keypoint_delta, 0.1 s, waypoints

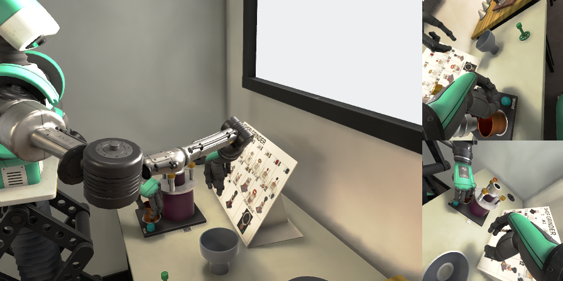R 3 449 824, 0 100 0, -38 0 93, 30, tips 15 24 124, 24 69 125, 6 70 125, -10 40 66, -22 39 59. L -211 572 896, 7 99 12, -90 1 43, 16, tips 15 -32 124, 23 -63 125, 7 -62 125, -10 -40 66, -22 -39 59. Base. Camera 651, -1 35 94, 100 2 0

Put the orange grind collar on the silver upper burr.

R500500500499500504501500496t500500500i500500500m500500500r500500499l500500500 L510399519454499521544499479t500527500i500474500m500474500r500500500l500500500 B500500500
